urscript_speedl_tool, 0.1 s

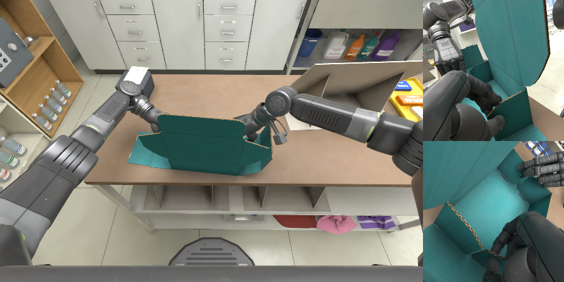R 98 574 380, 8 100 5, -100 8 -1, 0, tips 18 36 106, 19 51 107, 7 45 64, -10 43 57, -22 42 52. L -132 560 367, 28 82 -50, -88 42 19, 0, tips 18 -42 122, 27 -56 125, 7 -52 122, -10 -43 57, -21 -42 51. Base. Head 0 55. Camera 1454, 0 82 57, 100 0 0

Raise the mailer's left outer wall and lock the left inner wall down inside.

speedl(in_tool([0.003, -0.007, 0.000, 0.00, 0.00, 0.00]), a=5) # right
rq_move(255) # right
set_thumb([0.000, 0.000, 0.000]) # right
set_index([-0.001, 0.012, 0.002]) # right
set_middle([0.000, 0.000, 0.000]) # right
set_ring([0.000, 0.000, 0.000]) # right
set_little([0.000, 0.000, 0.000]) # right
speedl(in_tool([0.000, 0.000, 0.000, 0.00, 0.00, 0.00]), a=5) # left
rq_move(255) # left
set_thumb([0.000, -0.012, -0.002]) # left
set_index([0.005, 0.013, 0.000]) # left
set_middle([-0.005, 0.009, 0.005]) # left
set_ring([0.000, 0.000, 0.000]) # left
set_little([0.000, 0.000, 0.000]) # left
set_base([0.000, 0.000, 0.00])
set_head([0.00, 0.00])
